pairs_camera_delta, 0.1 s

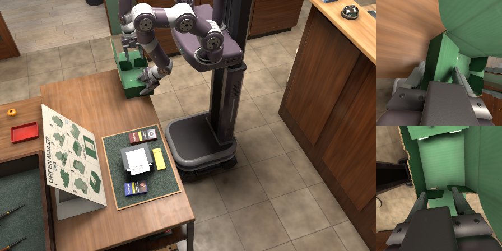R -283 -360 1812, 9 76 65, -95 26 -17, 63. L -237 -199 1714, -59 31 74, -26 -95 19, 69. Base. Camera 1270, 0 -63 -78

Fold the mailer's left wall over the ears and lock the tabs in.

R: position x=-1 y=+3 z=+2 rotation rx=-0.1 ry=-0.1 rz=+0.1 grip=+1 | L: position x=-8 y=+7 z=+6 rotation rx=-10.8 ry=+2.6 rz=-2.7 grip=-11 | base forward=+0 left=+0 turn_left=+0.0
